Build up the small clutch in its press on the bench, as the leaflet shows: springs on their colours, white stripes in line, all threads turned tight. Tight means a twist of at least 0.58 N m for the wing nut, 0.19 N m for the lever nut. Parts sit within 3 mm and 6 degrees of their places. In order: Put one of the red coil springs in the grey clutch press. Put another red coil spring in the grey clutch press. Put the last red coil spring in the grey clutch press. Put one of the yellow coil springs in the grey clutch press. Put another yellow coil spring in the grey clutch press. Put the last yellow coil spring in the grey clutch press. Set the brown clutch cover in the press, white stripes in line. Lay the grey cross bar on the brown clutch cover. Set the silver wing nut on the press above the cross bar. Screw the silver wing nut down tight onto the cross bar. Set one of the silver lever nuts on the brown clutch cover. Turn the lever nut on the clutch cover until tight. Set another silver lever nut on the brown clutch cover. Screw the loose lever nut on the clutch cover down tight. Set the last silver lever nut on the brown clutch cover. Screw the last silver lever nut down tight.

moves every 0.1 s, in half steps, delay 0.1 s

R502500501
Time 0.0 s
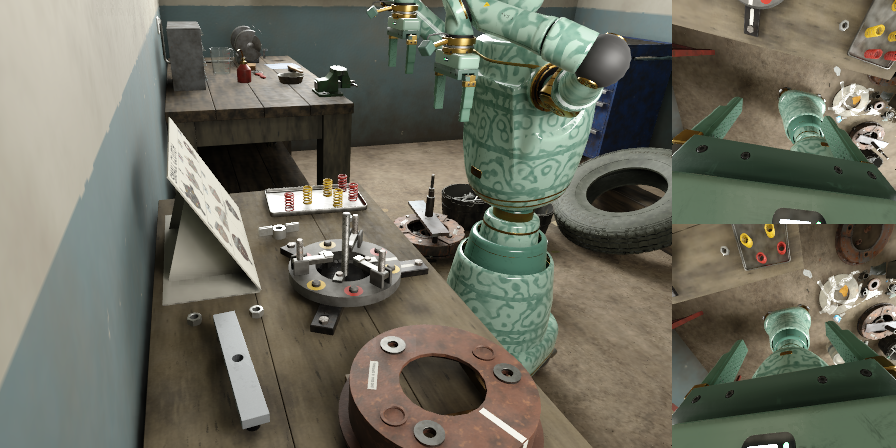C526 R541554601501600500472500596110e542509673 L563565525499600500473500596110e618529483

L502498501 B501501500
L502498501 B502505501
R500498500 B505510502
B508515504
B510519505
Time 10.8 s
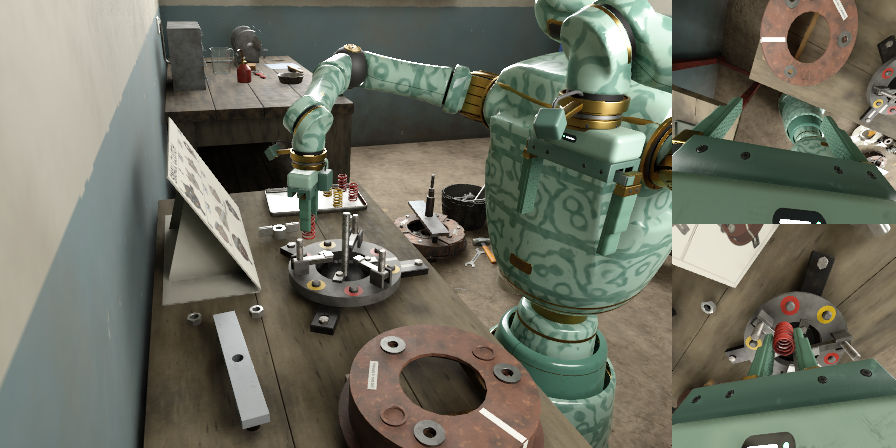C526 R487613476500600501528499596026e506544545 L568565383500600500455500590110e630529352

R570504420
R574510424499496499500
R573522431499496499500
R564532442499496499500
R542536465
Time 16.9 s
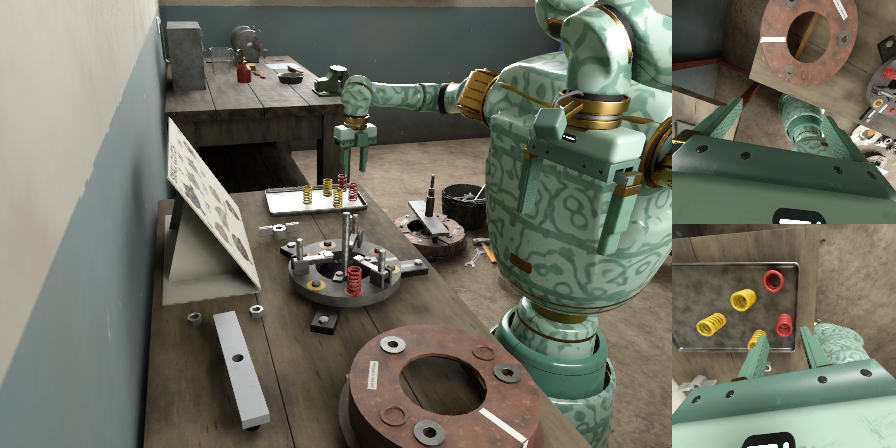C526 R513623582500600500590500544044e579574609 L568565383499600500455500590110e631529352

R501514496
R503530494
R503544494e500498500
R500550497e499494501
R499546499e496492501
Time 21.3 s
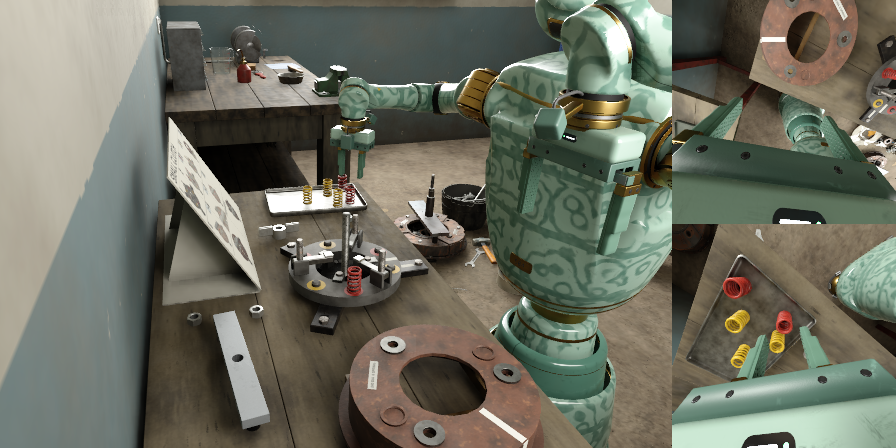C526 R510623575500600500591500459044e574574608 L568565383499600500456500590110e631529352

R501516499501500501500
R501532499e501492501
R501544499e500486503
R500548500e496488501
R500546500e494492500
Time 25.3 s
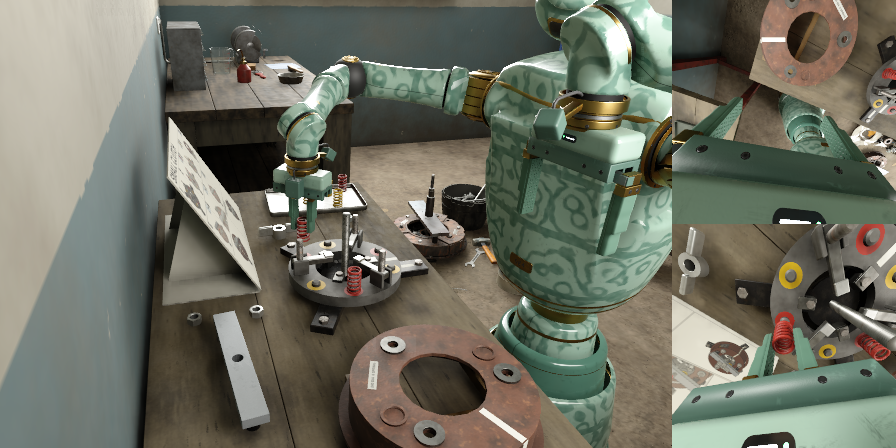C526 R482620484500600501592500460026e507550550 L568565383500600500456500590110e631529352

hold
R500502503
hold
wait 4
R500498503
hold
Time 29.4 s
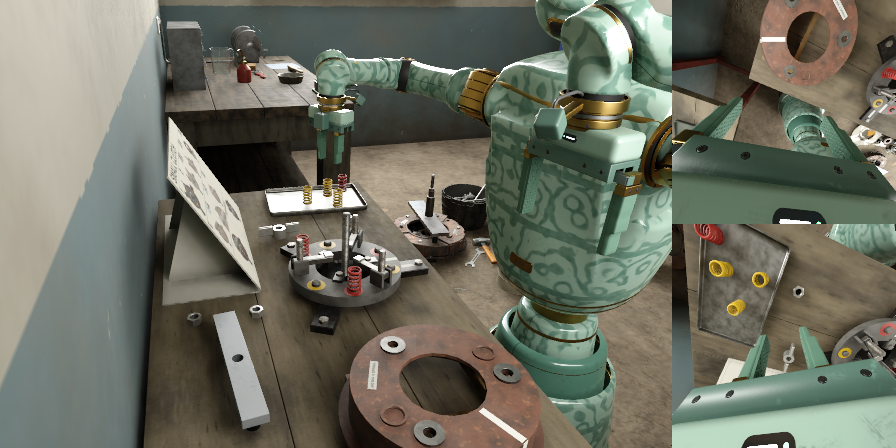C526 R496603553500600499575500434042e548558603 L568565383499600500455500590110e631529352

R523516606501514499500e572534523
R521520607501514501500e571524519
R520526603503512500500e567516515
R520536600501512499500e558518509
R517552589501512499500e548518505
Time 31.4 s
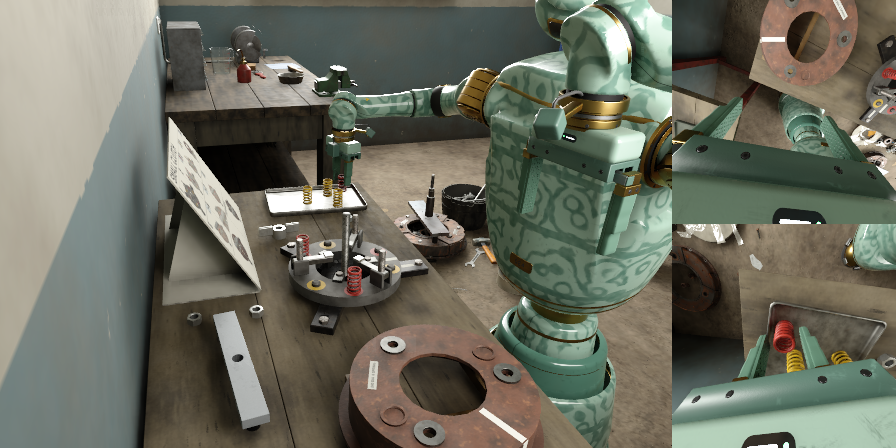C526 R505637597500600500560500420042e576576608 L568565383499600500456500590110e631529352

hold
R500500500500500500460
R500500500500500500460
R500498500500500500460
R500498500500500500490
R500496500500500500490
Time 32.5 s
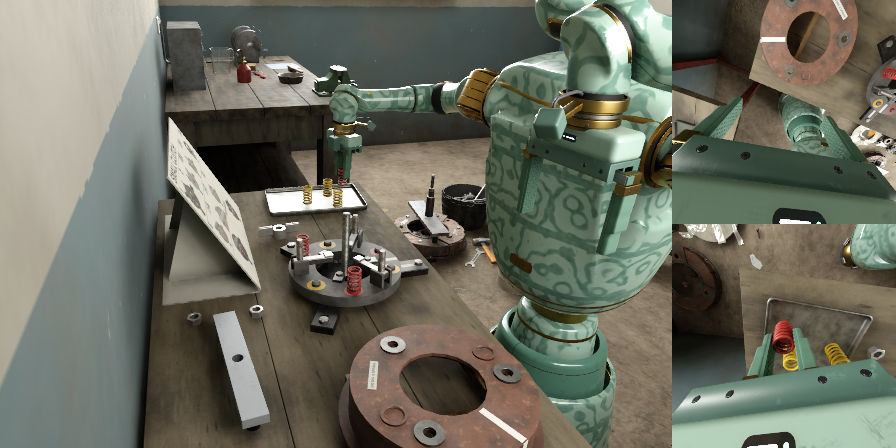C526 R505629594500600500559500419026e576573609 L568564383499600500455500590110e631529352

R517462408499506499500e477498498
R518472401499506499500e472498498
R518478401499504499500e465498496
R518480398499504499500e453496494
R518482398499504499500
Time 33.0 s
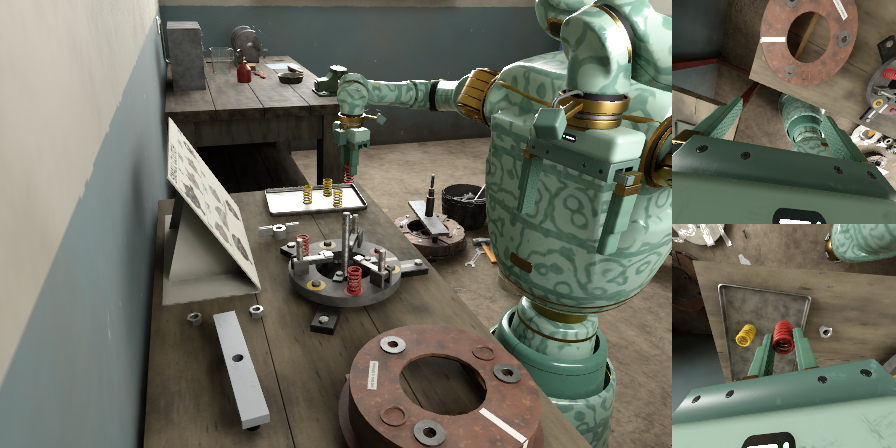C526 R510619570500600500556500417026e570572608 L568565383500600500455500590110e631529352

R518486398499504501500
R518488395499504501500
R518488395497506500500
R518490395
R518492395497504500500
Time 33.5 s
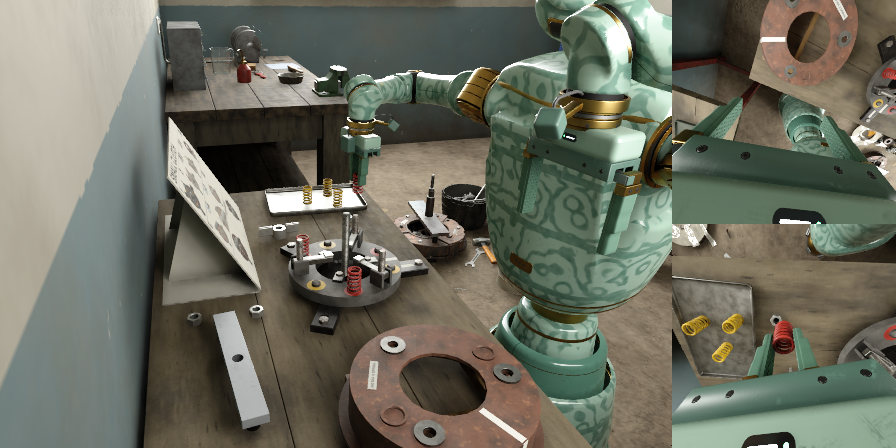C526 R514615542500600501552501414026e551564604 L568564383499600500455500590110e631529352

R520494394497504500500e403432436 Le500498500
R520496394496504499500
R521500392496504499500
R518502395497506500500
R520508396499506499500
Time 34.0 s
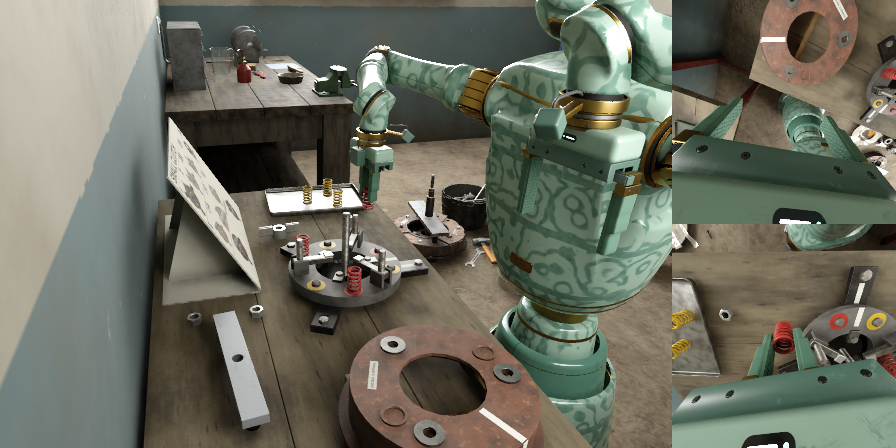C526 R519614514500600501548501412026e525548585 L568565383500600500456500590110e631529352

R518520404497504497500e439486393
R516532415496504499500
R509534445
R504532473
R500518492
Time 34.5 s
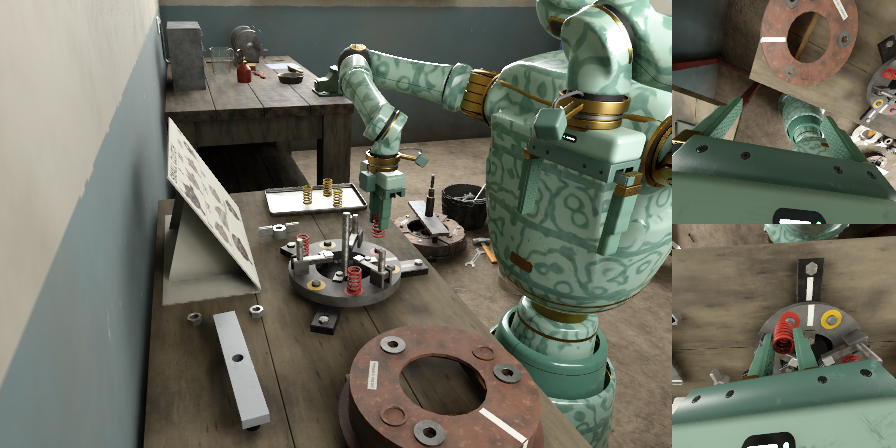C526 R523620492500600500545500411026e510546560 L568565383500600500456500590110e631529352

hold
hold
R501504499
R501508499
R501516499
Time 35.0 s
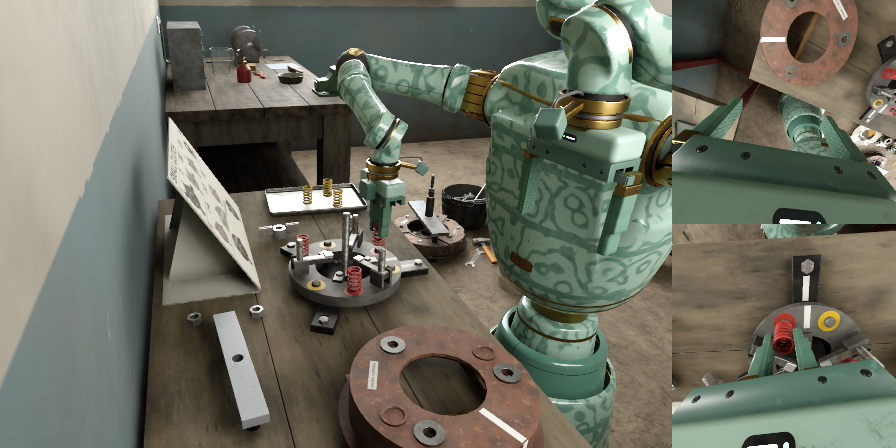C526 R523623491500600500545500411026e509547559 L568565383499600500455500590110e631529352

R503524497
R500520497
R501512499
hold
R501500501500500500516
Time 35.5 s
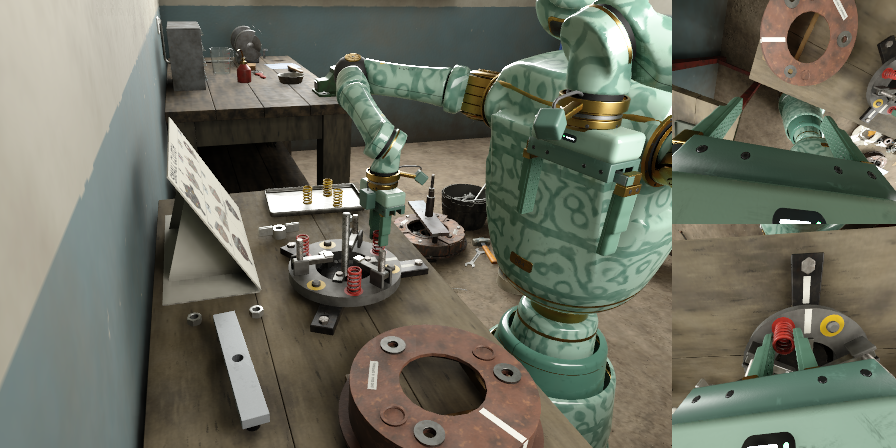C526 R523628490500600500545500411026e509550557 L568565383499600500455500590110e631529352

hold
hold
hold
R500494500
R500476500
R501454504500498500500
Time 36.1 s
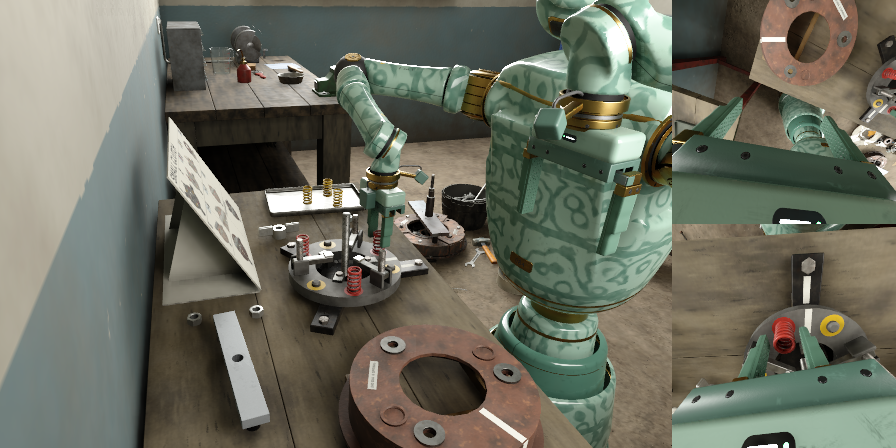C526 R523627490500600500545500411042e509550557 L568565383500600500455500590110e631529352

R497430520500492500500
R491416538501486501500
R483424564501482501500
R477442587503478500500
R475460601503476500500
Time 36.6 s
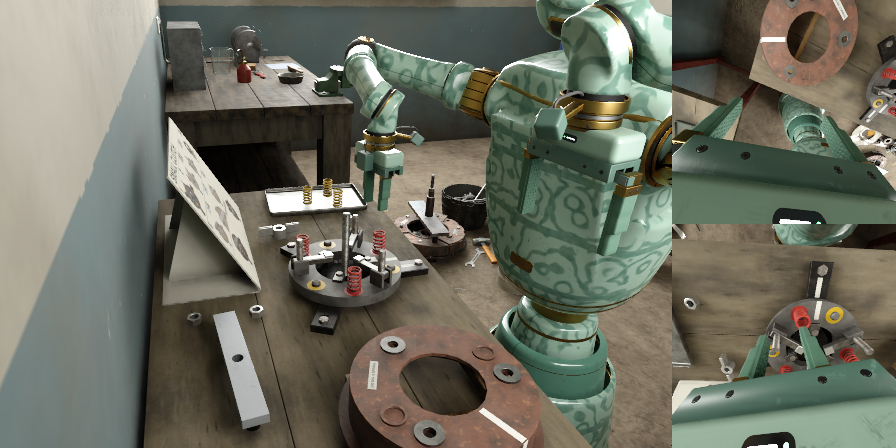C526 R520608500500600499555500416042e515542569 L568565383499600500456500590110e631529352

R472472606503478500500
R470482608503478500500
R470490608503476500500
R471498611503476500500
R472504609503478500500
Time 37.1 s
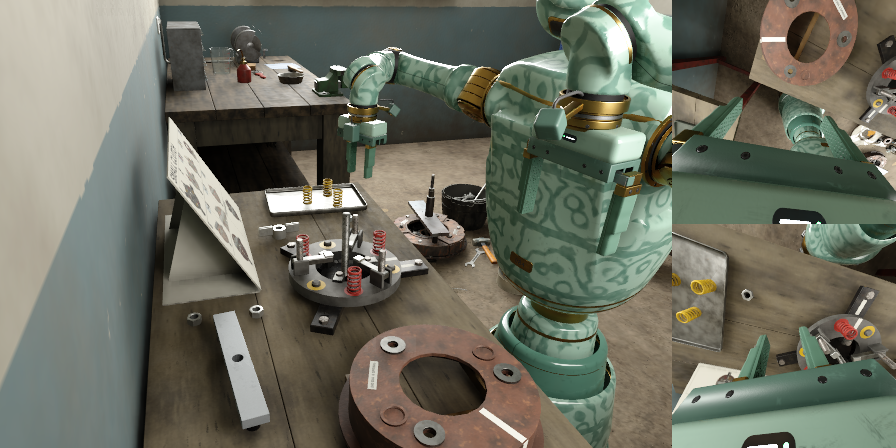C526 R513603528500600499572499430042e535550595 L568565383499600500456500590110e631529352

R472510609503478500500e574568539
R472518609503478500500
R473528605503478500500
R473538602504476501500
R476556588504476501500
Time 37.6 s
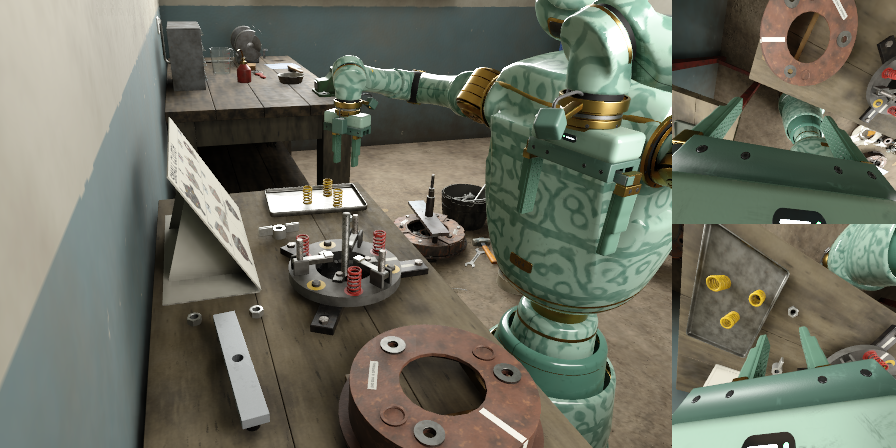C526 R505608557500600499585499447042e555566605 L568565383499600500455500590110e631529352

R481570571503480500500e537522508
R489564543503486500500e524522504
R495548520501492501500
R499526507
hold
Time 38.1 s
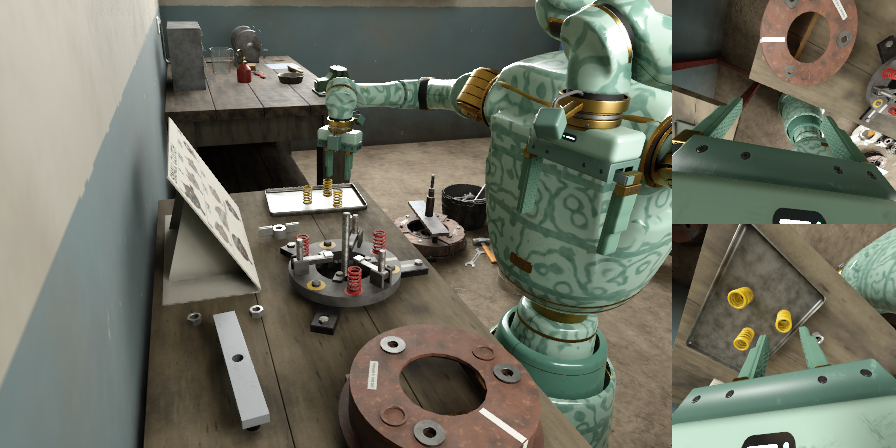C526 R502622569500600499591500459042e563571607 L568564383499600500455500590110e631529352

hold
hold
R500506500
R500516500
R500530500501500499500e496488501
R500544500e497486503
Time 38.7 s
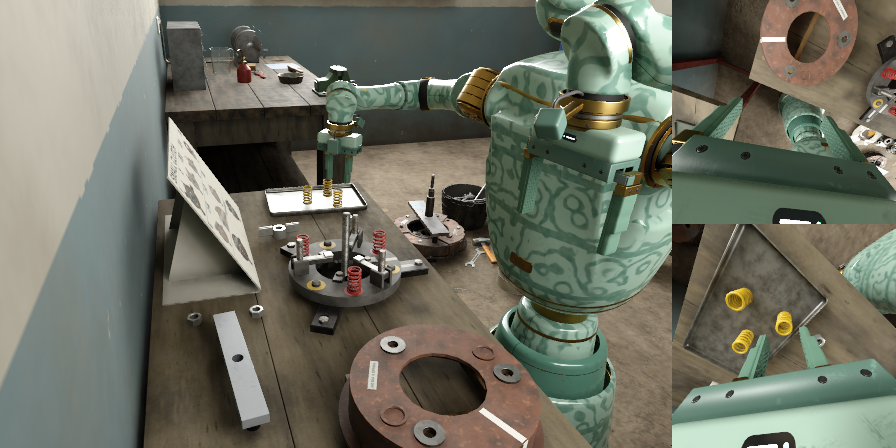C526 R502625569500600500591500459042e563571607 L568565383499600500456500590110e631529352

R501550499e496488501
R500546500e496488501
R500530500e496488501
R500516500e494490500
hold
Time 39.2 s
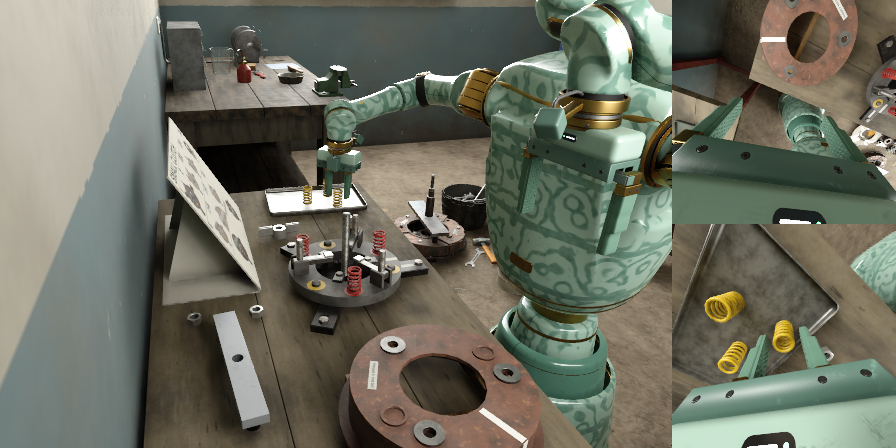C526 R502636569500600501591500459042e561567607 L568565383499600500456500590110e631529352

R500500500
hold
R500500500500498500460
R500500500500498500460
R501500499500500500466
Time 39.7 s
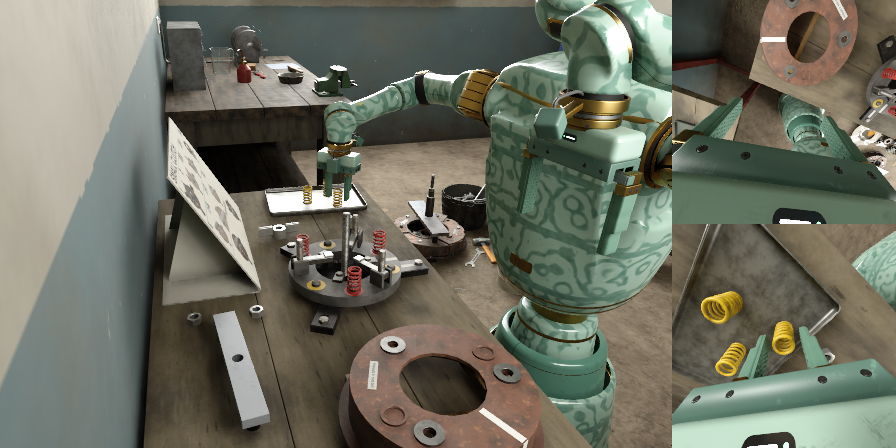C526 R502637569500600501591500459034e561567607 L568564383499600500455500590110e631529352

hold
R501496501
R501478501
R501456496
R500434480
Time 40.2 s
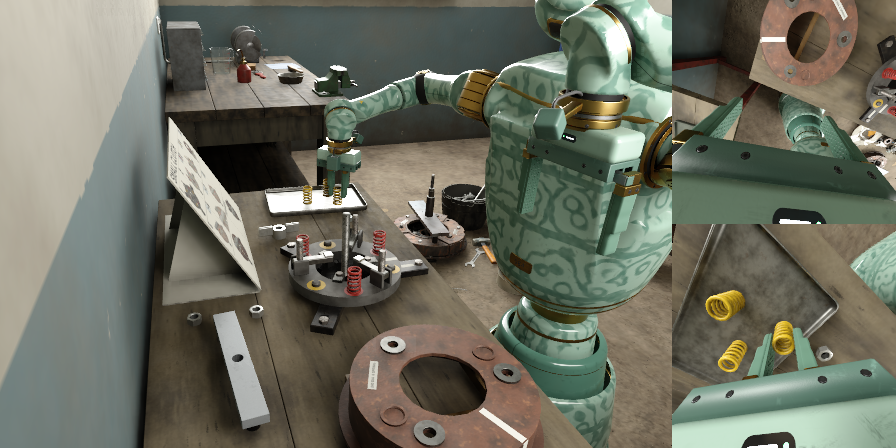C526 R502634569500600500591500459026e561566607 L568565383500600500455500590110e631529352

R498420462
R496424438500500500500
R493442418
R492454405
R491464403
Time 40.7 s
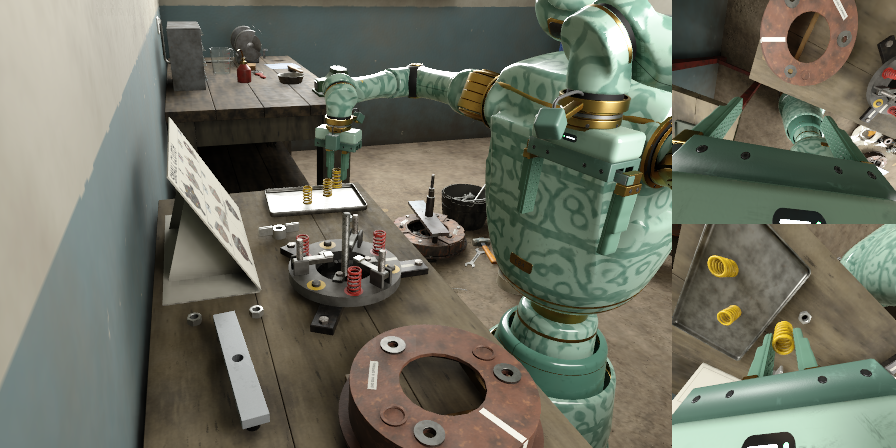C526 R500616554500600501591500459026e553562605 L568565383500600500455500590110e631529352

R491472400
R491476397
R491482394497498500500e420456439
R491486394e424454429
R491488397
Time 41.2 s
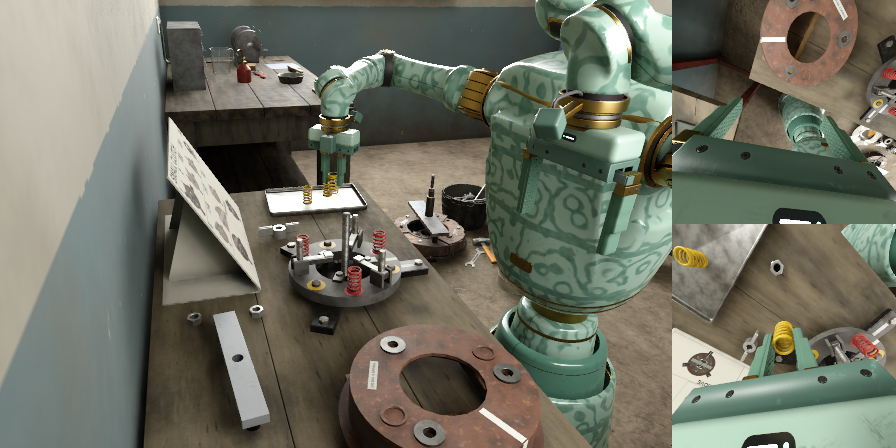C526 R498609526500600501592500460026e532552592 L568564383500600500456500590110e631529352

R493492395
R491496394
R491498394
R490502393
R490504393
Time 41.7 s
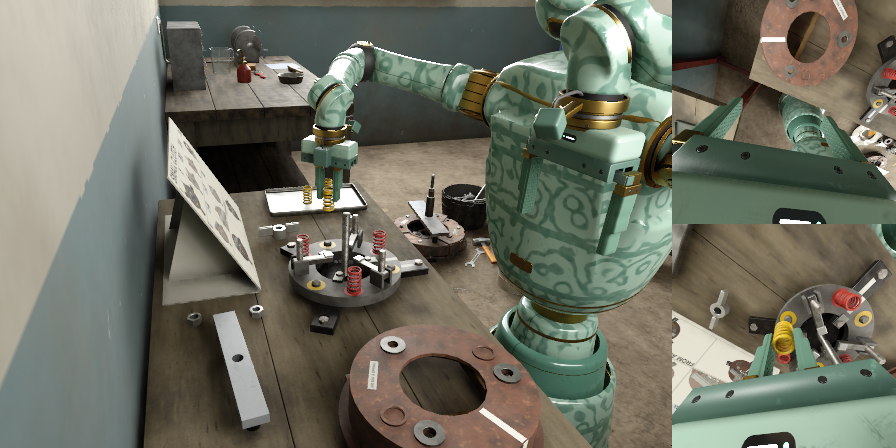C526 R495608498500600501591500460026e514544569 L568565383500600500455500590110e631529352

R490508395497498500500
R490512398
R490516398
R491524400
R492540408
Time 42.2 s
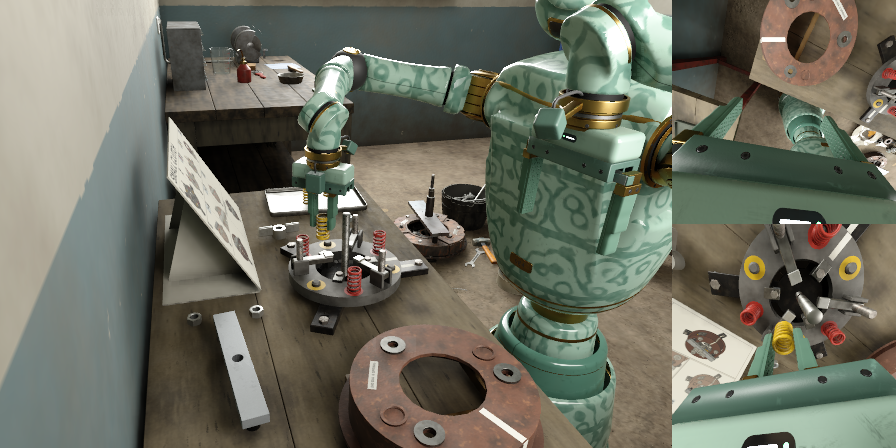C526 R492611470500600501592500460026e506545542 L568565383500600500455500590110e631529352

R490550424
R492548453
R495538482499500501500
R499520496
hold
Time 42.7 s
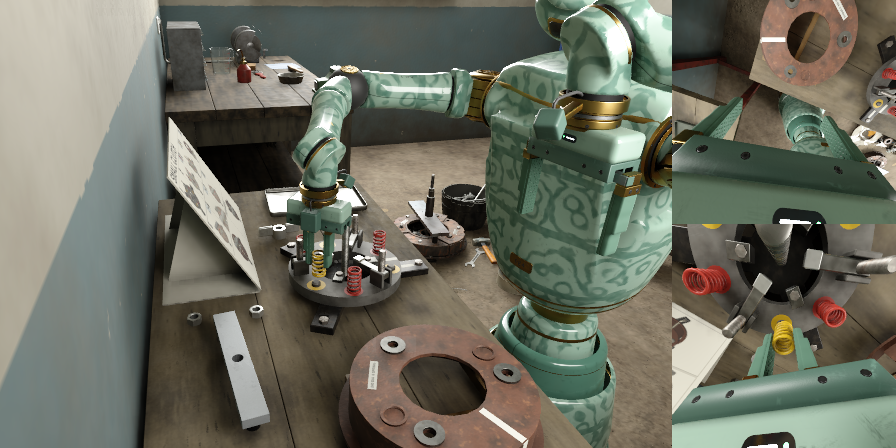C526 R491622456500600501592501461026e505552525 L568565383499600500456500590110e631529352

R499500501
hold
hold
hold
R499502501
R496506501
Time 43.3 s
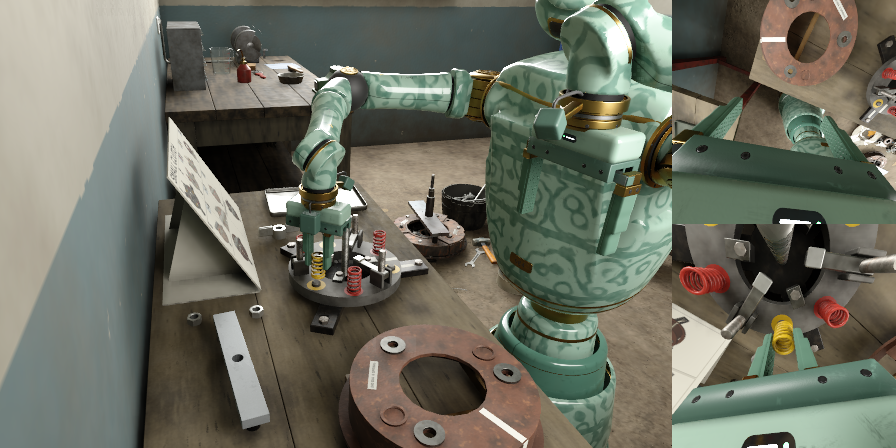C526 R491623456500600501592501461026e505553524 L568565383500600500455500590110e631529352

R496516501
R497522500
R497520500
R500512500
hold
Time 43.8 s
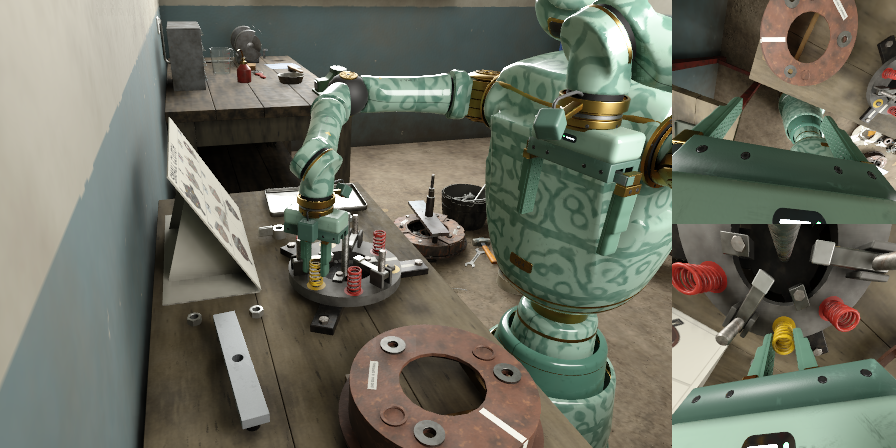C526 R490627456500600501592501461026e505555524 L568565383500600500455500590110e631529352

R501500501500500500516
hold
hold
hold
R500494500
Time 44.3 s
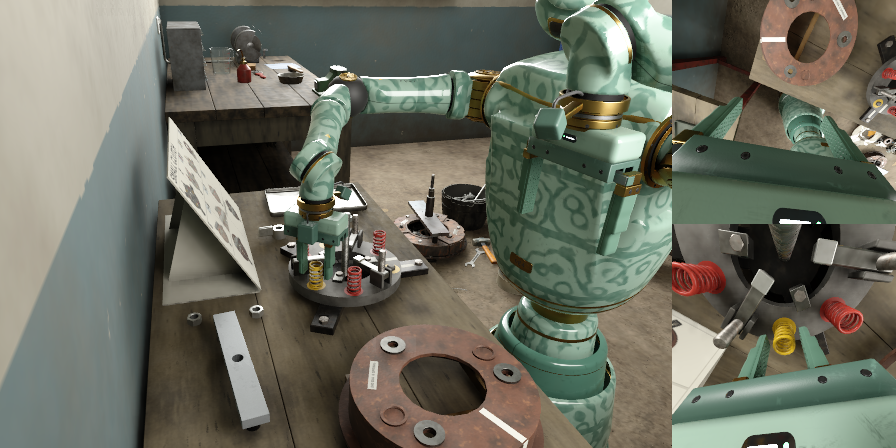C526 R490628456500600501592501461042e505556524 L568565383499600500455500590110e631529352

R501476501
R501452504
R500426520
R498412540
R495422565
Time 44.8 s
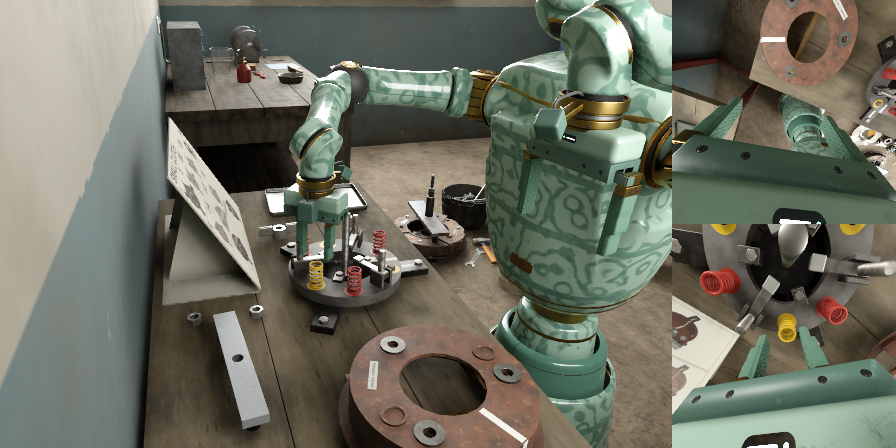C526 R489616459500600500592501460042e505550527 L568565383500600500456500590110e631529352

R494438586
R492454601
R490464608
R492474612
R492480612
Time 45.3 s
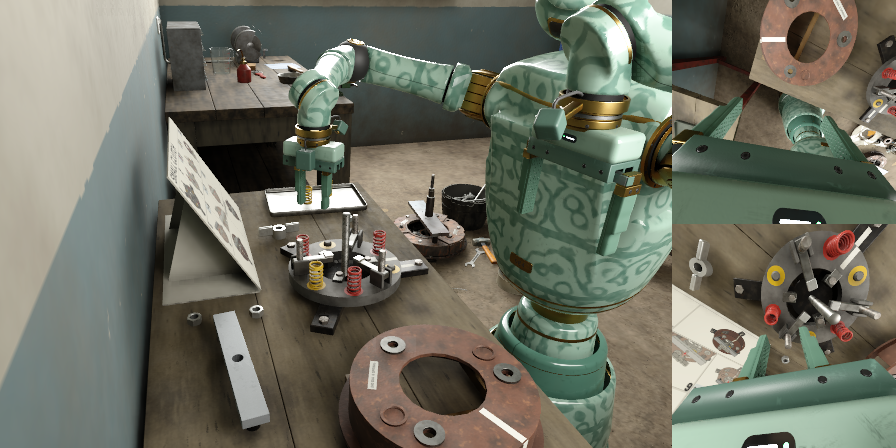C526 R487602483500600500592500460042e508541549 L568565383499600500456500590110e631529352

R490486613e537492594
R490490613
R490494613
R492498615
R490502613503502500500
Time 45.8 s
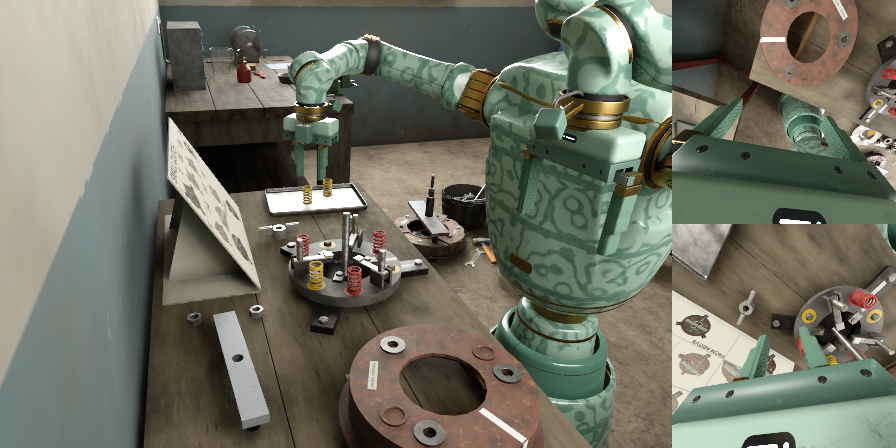C526 R485599513500600499592499460042e518541575 L568565383499600500455500590110e631529352

R492506615
R492510615
R490514616
R489520612
R489526612
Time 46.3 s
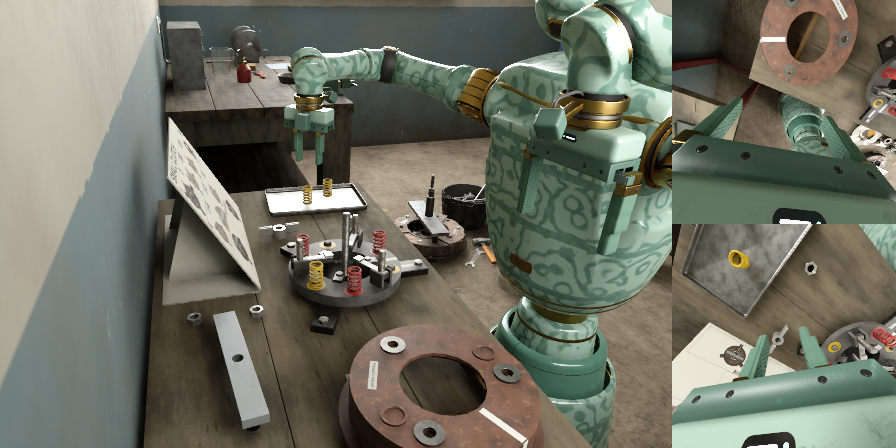C526 R483601544501600499592499460042e533550593 L568565383499600500455500590110e631529352

R492536609
R492546603
R493560588
R494572569
R498566542
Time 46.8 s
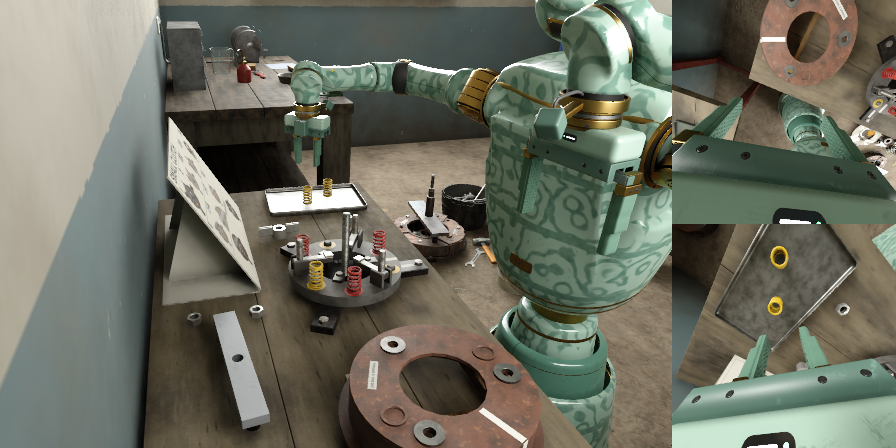C526 R481614570501600500592499460042e544559601 L568565383499600500455500590110e631529352

R499548518
R500526506
hold
hold
hold
hold
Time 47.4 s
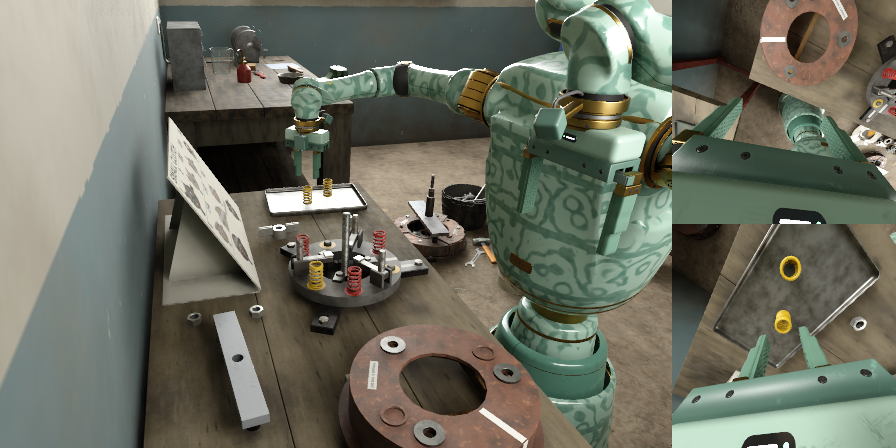C526 R480623574501600500592500460042e546560602 L568565383499600500455500590110e631529352

hold
R501498499
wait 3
R500506503
R500516503499500501500
R500532503
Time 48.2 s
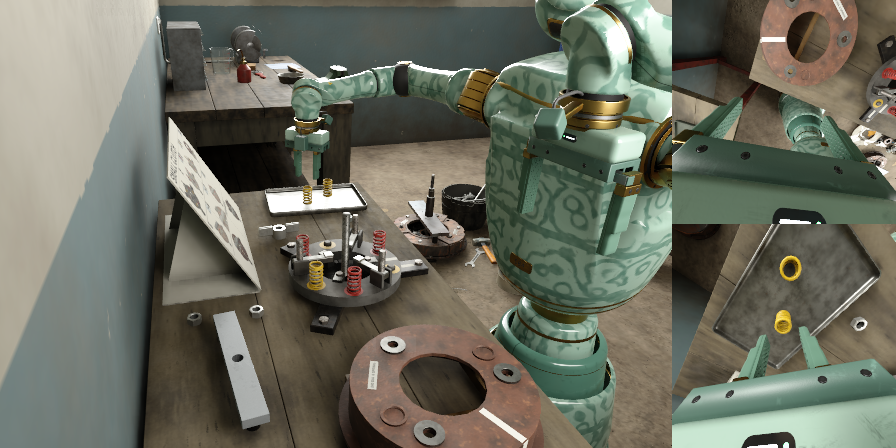C526 R480624574500600500592500460042e546560602 L568565383499600500456500590110e631529352

R501546504
R500548503
R500546500
R500530497
R501516499
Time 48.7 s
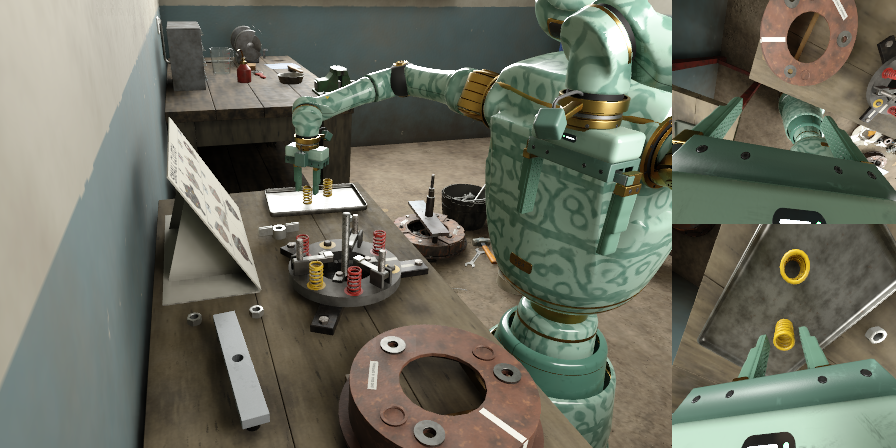C526 R480636574500600500592500460042e544560601 L568565383499600500455500590110e631529352

R501506501
hold
hold
R500498500500500500460
R500498500500500500460
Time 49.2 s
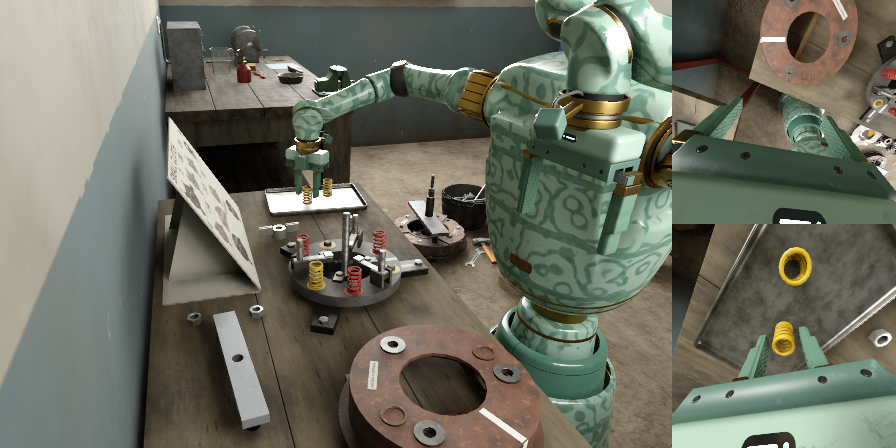C526 R481637574500600500592500460042e544560601 L568565383499600500455500590110e631529352

R500500500500500500469
hold
R501496499
R501480499
R500460492
R498446467
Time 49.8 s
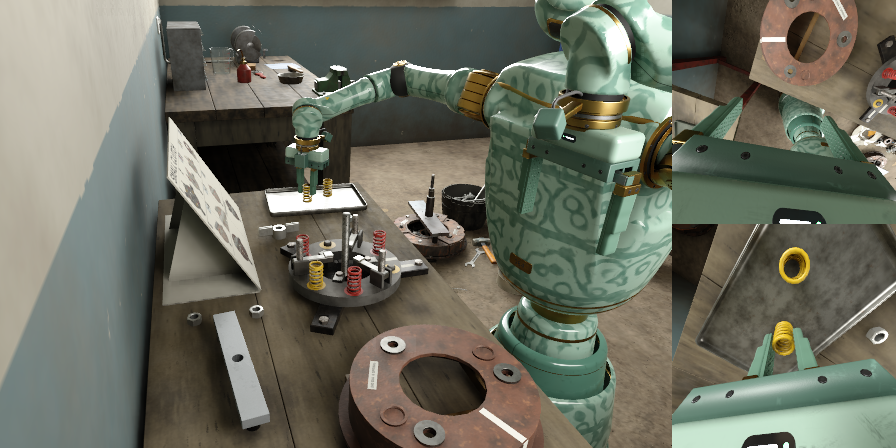C526 R480634574500600500592500460026e544560601 L568565383500600500455500590110e631529352

R495440442
R495450419
R496464404
R503474400
R508478397
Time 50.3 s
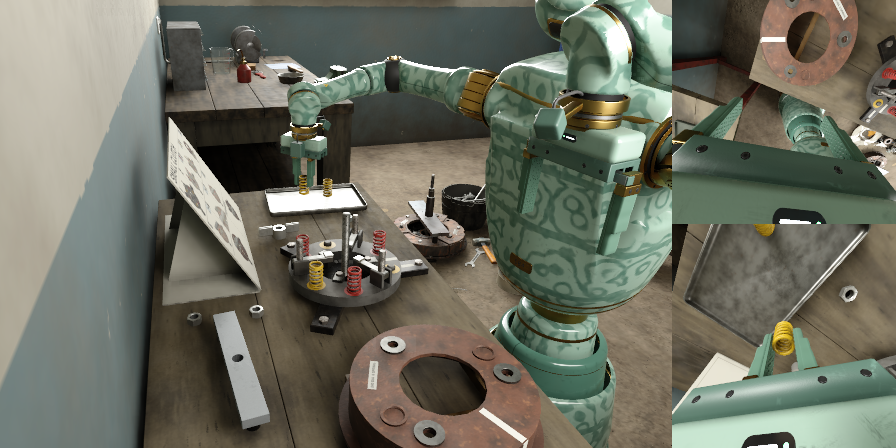C526 R479622554500600500592500460026e538556597 L568565383500600500455500590110e631529352

R514480397
R518482398
R524484401
R530484401e460480455
R537486405e461478451
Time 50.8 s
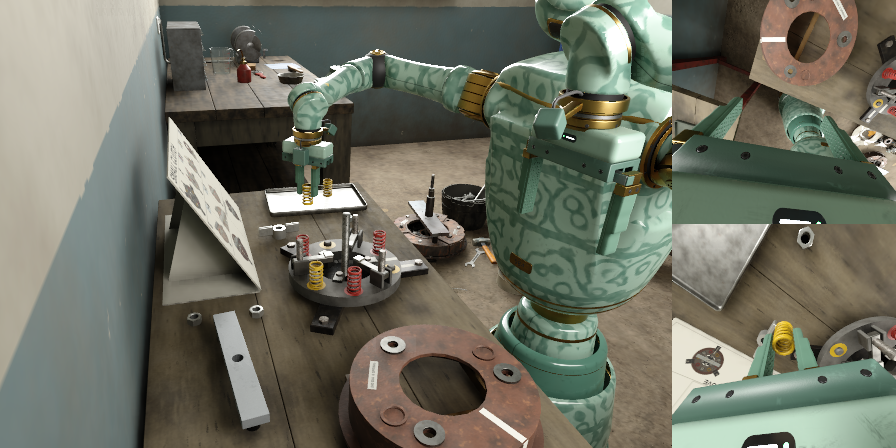C526 R483617527500600501591500460026e525551586 L568565383500600500455500590110e631529352

R542488405e462484450
R547490409e465488450
R552492412e467488445
R558492414497498500500e469490442
R564494417e471492438
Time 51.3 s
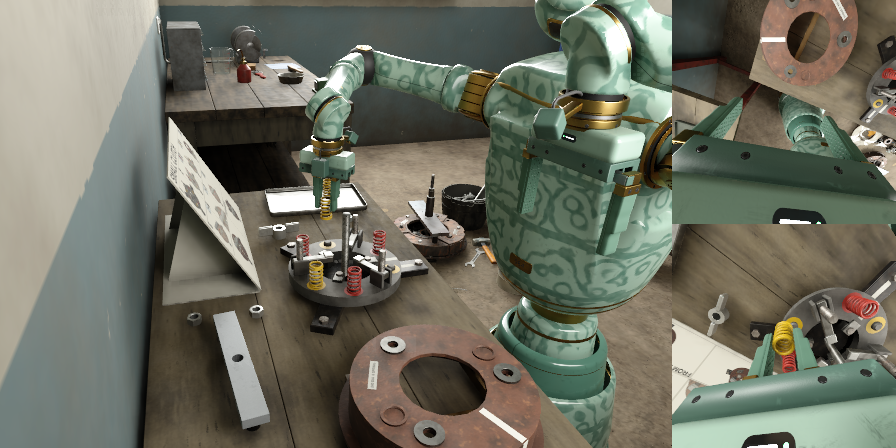C526 R496614501500600501591501460026e515547571 L568564383500600500455500590110e631529352

R571496421
R574498427
R577502432499500499500
R580508438
R578520448
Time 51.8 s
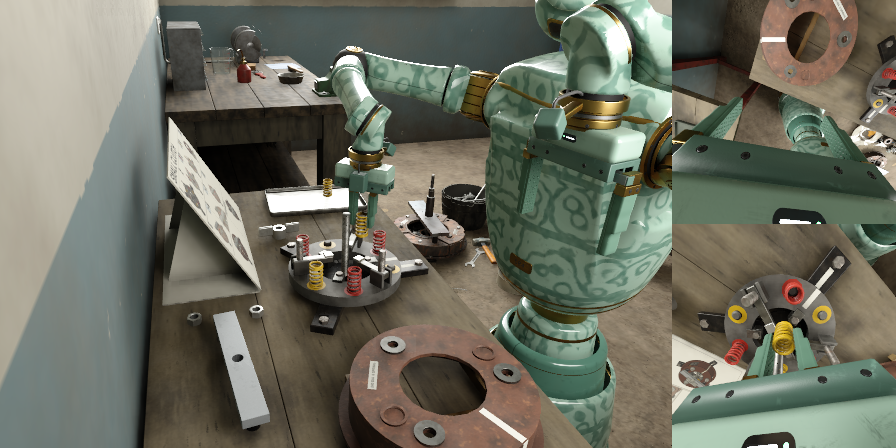C526 R515614481500600500592500460026e508546553 L568565383500600500455500590110e631529352

R571532455
R545536474499500499500
R521532490
R507518498
hold
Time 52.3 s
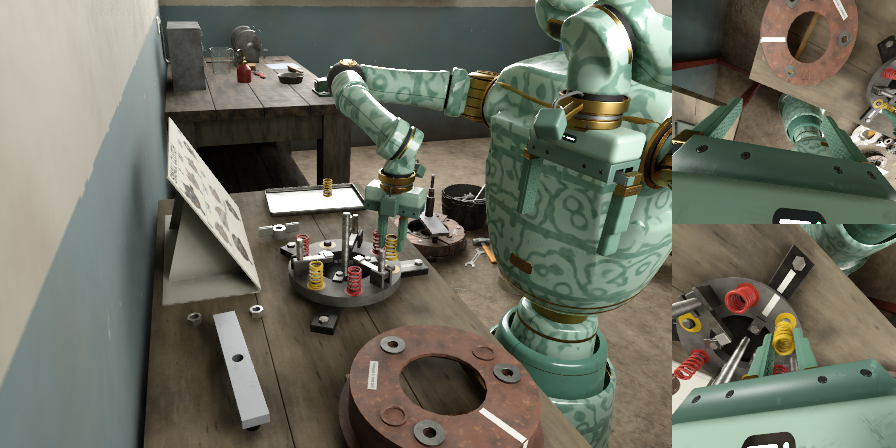C526 R528622473500600500592500460026e505551539 L568565383500600500456500590110e631529352

hold
hold
R500504500
R501510499
R501518499
R501522499
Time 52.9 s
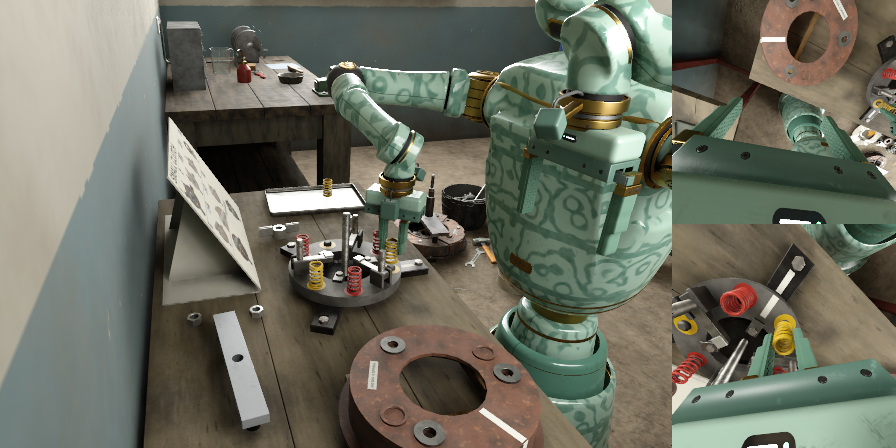C526 R528624472500600500592500460026e505552539 L568565383499600500455500590110e631529352

R503520500
R503512500
R500504500
R500500500500500500516
hold
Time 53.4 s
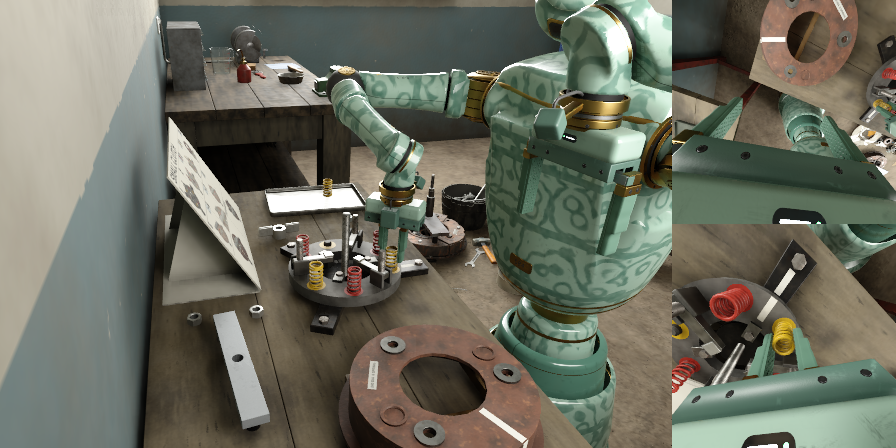C526 R528628472500600500592500460026e504555538 L568565383499600500455500590110e631529352

hold
hold
R501496501
R501476501
R500452506
R495432523500502500500
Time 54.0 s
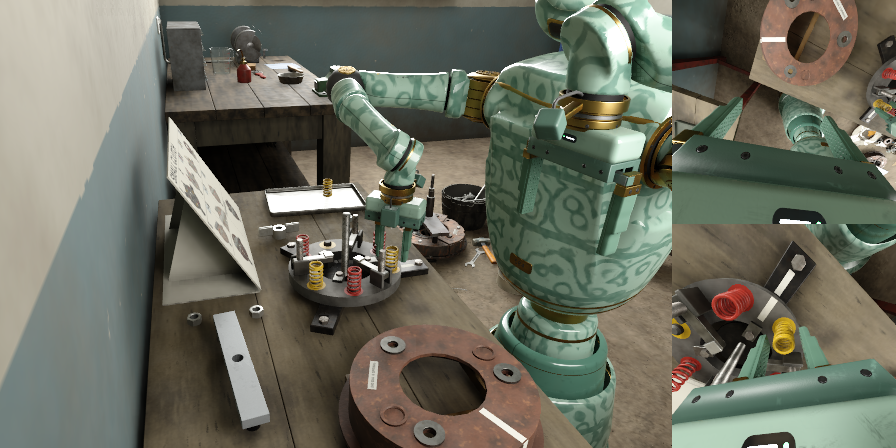C526 R528626472500600500592500460042e505554538 L568565383500600500455500590110e631529352

R488422544
R478430571500504500500
R473448591501504501500
R470464602501504501500
R470474605503506500500e551494614
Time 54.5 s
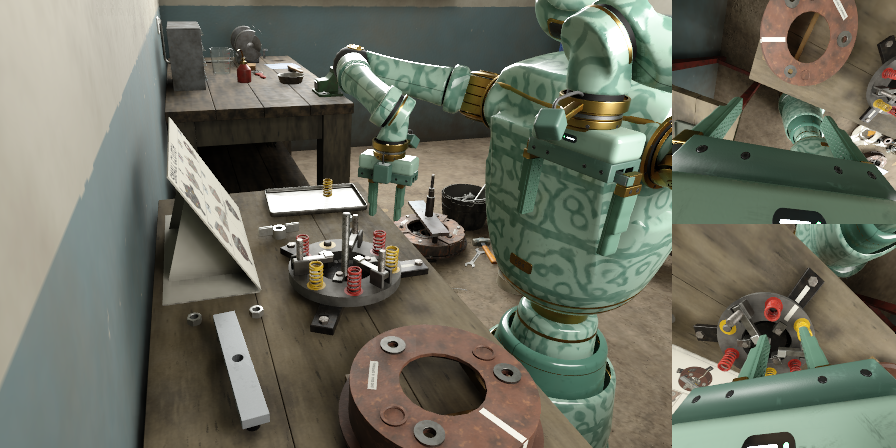C526 R524609486500600499591500458042e509544557 L568565383499600500456500590110e631529352

R469482607e561502612
R468486608503504500500
R469490609503506500500
R469492609
R469496609503504500500
